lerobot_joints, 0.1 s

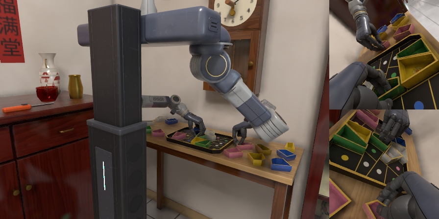R joints 41 49 -67 62 78 -71 -68, 542 -172 27, 0 0 -100, 25 97 0, 0, tips 15 40 124, 23 54 126, 6 54 125, -10 40 63, -21 40 57. L joints 42 44 -79 73 85 -55 -63, 507 54 30, 7 -20 -98, -25 95 -21, 12, tips 15 -34 124, 24 -60 125, 6 -61 125, -10 -42 60, -22 -41 54. Torso joints 596. Base. Camera -550 -532 452, 77 60 -22, 62 -79 1
{"right_j1.pos": 40.7, "right_j2.pos": 49.5, "right_j3.pos": -67.1, "right_j4.pos": 61.8, "right_j5.pos": 78.4, "right_j6.pos": -71.3, "right_j7.pos": -68.4, "right_grip.pos": 0, "right_thumb_x.pos": 14.9, "right_thumb_y.pos": 40.4, "right_thumb_z.pos": 124.0, "right_index_x.pos": 23.3, "right_index_y.pos": 54.4, "right_index_z.pos": 125.6, "right_middle_x.pos": 5.9, "right_middle_y.pos": 54.4, "right_middle_z.pos": 125.1, "right_ring_x.pos": -9.8, "right_ring_y.pos": 40.1, "right_ring_z.pos": 62.9, "right_little_x.pos": -20.9, "right_little_y.pos": 39.9, "right_little_z.pos": 56.7, "left_j1.pos": 42.1, "left_j2.pos": 44.0, "left_j3.pos": -79.0, "left_j4.pos": 73.5, "left_j5.pos": 85.0, "left_j6.pos": -54.5, "left_j7.pos": -62.5, "left_grip.pos": 12, "left_thumb_x.pos": 14.6, "left_thumb_y.pos": -33.7, "left_thumb_z.pos": 124.2, "left_index_x.pos": 24.0, "left_index_y.pos": -60.0, "left_index_z.pos": 125.2, "left_middle_x.pos": 6.1, "left_middle_y.pos": -60.7, "left_middle_z.pos": 125.3, "left_ring_x.pos": -10.3, "left_ring_y.pos": -41.5, "left_ring_z.pos": 59.9, "left_little_x.pos": -21.8, "left_little_y.pos": -40.6, "left_little_z.pos": 54.4, "t1.pos": 596.3, "forward.pos": 0.0, "left.pos": 0.0, "turn_left.pos": 0.0}

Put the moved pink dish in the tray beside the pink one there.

{"right_j1.pos": 41.2, "right_j2.pos": 50.3, "right_j3.pos": -66.7, "right_j4.pos": 63.6, "right_j5.pos": 78.4, "right_j6.pos": -72.6, "right_j7.pos": -66.8, "right_grip.pos": 0, "right_thumb_x.pos": 16.9, "right_thumb_y.pos": 53.6, "right_thumb_z.pos": 119.5, "right_index_x.pos": 22.0, "right_index_y.pos": 48.0, "right_index_z.pos": 123.3, "right_middle_x.pos": 5.9, "right_middle_y.pos": 47.4, "right_middle_z.pos": 122.1, "right_ring_x.pos": -9.9, "right_ring_y.pos": 40.2, "right_ring_z.pos": 61.4, "right_little_x.pos": -20.9, "right_little_y.pos": 39.9, "right_little_z.pos": 54.7, "left_j1.pos": 42.5, "left_j2.pos": 44.8, "left_j3.pos": -78.7, "left_j4.pos": 75.0, "left_j5.pos": 84.7, "left_j6.pos": -55.4, "left_j7.pos": -61.0, "left_grip.pos": 13, "left_thumb_x.pos": 14.7, "left_thumb_y.pos": -34.0, "left_thumb_z.pos": 124.3, "left_index_x.pos": 23.8, "left_index_y.pos": -59.9, "left_index_z.pos": 125.1, "left_middle_x.pos": 6.1, "left_middle_y.pos": -60.8, "left_middle_z.pos": 125.2, "left_ring_x.pos": -10.3, "left_ring_y.pos": -41.5, "left_ring_z.pos": 63.9, "left_little_x.pos": -21.8, "left_little_y.pos": -40.6, "left_little_z.pos": 56.4, "t1.pos": 596.4, "forward.pos": 0.0, "left.pos": -0.1, "turn_left.pos": 0.0}
